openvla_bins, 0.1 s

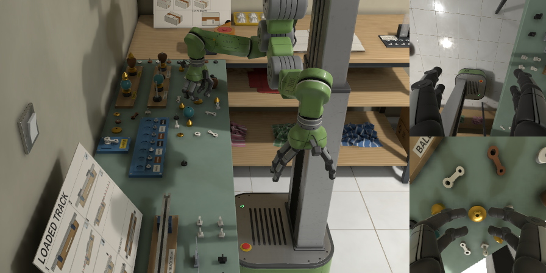R -28 -159 2024, 1 83 56, 67 -42 61, 34, tips 18 -25 131, 18 25 130, -18 26 130, -18 -25 131. L 257 93 1309, 0 83 56, -100 4 -5, 126, tips 18 74 147, 18 -74 147, -18 -74 147, -18 74 147. Base. Camera 1016, -1 -83 -56

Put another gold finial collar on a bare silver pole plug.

128 132 130 128 128 128 69 128 128 128 128 128 128 128 128 128 128 128 128 128 128 128 128 128 128 255 128 128 128 128 128 128 128 128 128 128 128 128 128 128 128
